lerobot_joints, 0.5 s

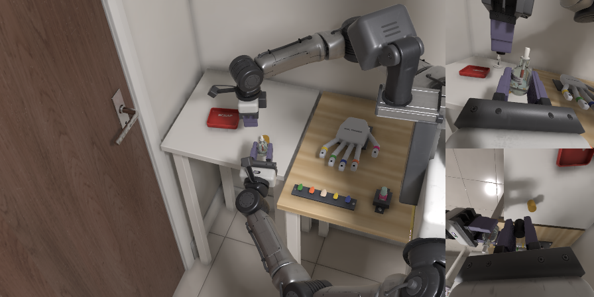R joints 73 54 -75 96 80 -92 -152, 541 -334 937, -1 0 -100, 22 -98 0, 19. L joints 37 -8 -58 61 140 -34 71, 492 -268 894, 7 -98 21, -100 -7 0, 31. Torso joints 315. Base. Camera 166 752 2131, 27 -61 -75, -95 -29 -11
{"right_j1.pos": 72.5, "right_j2.pos": 54.5, "right_j3.pos": -75.4, "right_j4.pos": 96.2, "right_j5.pos": 80.3, "right_j6.pos": -91.6, "right_j7.pos": -152.2, "right_grip.pos": 20, "left_j1.pos": 37.2, "left_j2.pos": -8.2, "left_j3.pos": -58.1, "left_j4.pos": 61.3, "left_j5.pos": 139.6, "left_j6.pos": -34.3, "left_j7.pos": 70.6, "left_grip.pos": 33, "t1.pos": 314.5, "forward.pos": 0.0, "left.pos": 0.0, "turn_left.pos": 0.0}

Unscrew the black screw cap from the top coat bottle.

{"right_j1.pos": 65.2, "right_j2.pos": 51.7, "right_j3.pos": -79.5, "right_j4.pos": 85.4, "right_j5.pos": 75.4, "right_j6.pos": -79.8, "right_j7.pos": -159.0, "right_grip.pos": 0, "left_j1.pos": 37.2, "left_j2.pos": -8.2, "left_j3.pos": -58.1, "left_j4.pos": 61.3, "left_j5.pos": 139.6, "left_j6.pos": -34.3, "left_j7.pos": 70.6, "left_grip.pos": 0, "t1.pos": 314.6, "forward.pos": 0.0, "left.pos": 0.0, "turn_left.pos": 0.0}
